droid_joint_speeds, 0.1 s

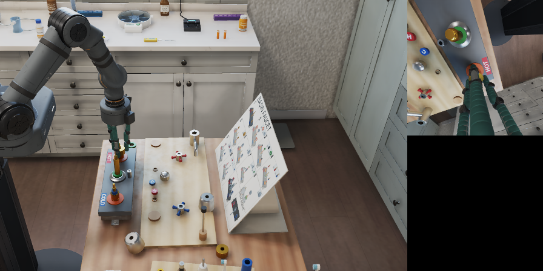R joints 70 -112 42 114 -6 27 103, 368 83 89, 0 0 -100, -93 -36 0, 36. Torso joints 869. Base. Camera 532 -1168 1093, 9 79 -60, 100 -8 4

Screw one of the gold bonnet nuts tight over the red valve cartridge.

[0.18, -0.14, 0.07, -0.16, -0.03, 0.11, 1.99, 0.77, 0.001, 0.000, 0.000, 0.00]
